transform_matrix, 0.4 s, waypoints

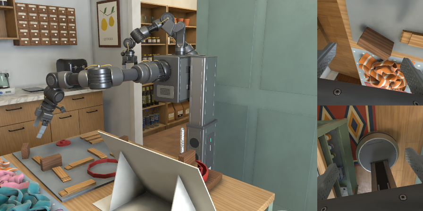R 454 -13 354, 0 0 -100, 0 -100 0, 110. L 438 740 138, 38 28 -88, -87 42 -25, 106. Base. Camera -797 1483 563, 54 -81 -22, -83 -56 0
right matrix: 1.000 0.001 0.002 0.454 0.001 -1.000 0.002 -0.013 0.002 -0.002 -1.000 0.354; gripper: 0.110
left matrix: -0.303 -0.872 0.384 0.438 -0.863 0.422 0.279 0.740 -0.405 -0.247 -0.880 0.138; gripper: 0.106
base: 0.000 0.000 0.000

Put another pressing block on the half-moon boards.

left matrix: -0.482 -0.806 0.343 0.460 -0.657 0.592 0.467 0.777 -0.580 0.000 -0.815 0.111; gripper: 0.107
